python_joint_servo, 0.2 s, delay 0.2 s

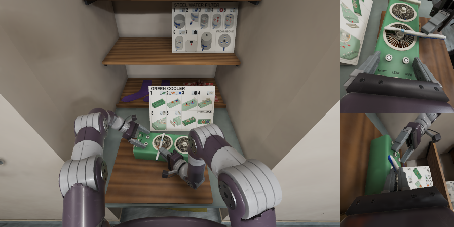R joints -19 36 57 92 -23 -83 95, 465 43 122, 72 66 -21, 24 5 97, 10. L joints 13 67 8 61 -132 -73 -137, 552 138 111, -8 -75 -66, -99 11 0, 90. Torso joints 756. Base. Camera 25 0 816, 72 0 -69, 0 -100 0
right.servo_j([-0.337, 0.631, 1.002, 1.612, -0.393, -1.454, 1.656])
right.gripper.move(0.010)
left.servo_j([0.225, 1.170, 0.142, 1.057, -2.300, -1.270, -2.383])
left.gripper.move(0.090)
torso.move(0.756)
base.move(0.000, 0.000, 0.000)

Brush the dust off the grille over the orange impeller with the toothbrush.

right.servo_j([-0.324, 0.618, 1.010, 1.632, -0.408, -1.456, 1.657])
right.gripper.move(0.000)
left.servo_j([0.223, 1.168, 0.150, 1.065, -2.296, -1.251, -2.399])
